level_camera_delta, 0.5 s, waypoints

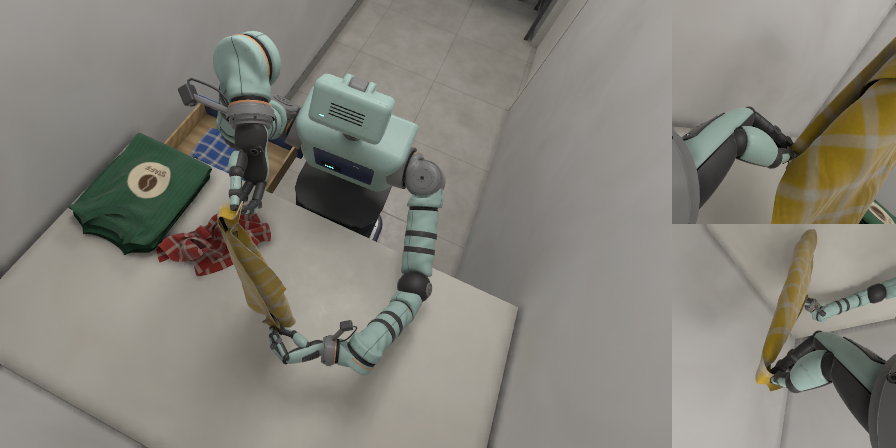R -88 449 245, -12 -12 -99, 33 93 -16, 0, tips 13 34 104, 18 41 105, 4 40 105. L -52 856 158, -75 13 65, 67 11 74, 0, tips 12 -34 105, 18 -39 105, 4 -37 104. Base. Camera 1898, 9 89 45, 99 -10 0

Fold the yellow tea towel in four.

R485506499498526470500t506538476i496474484m501487492 L542489477484492493500t506463477i496525485m502510493 B500500500
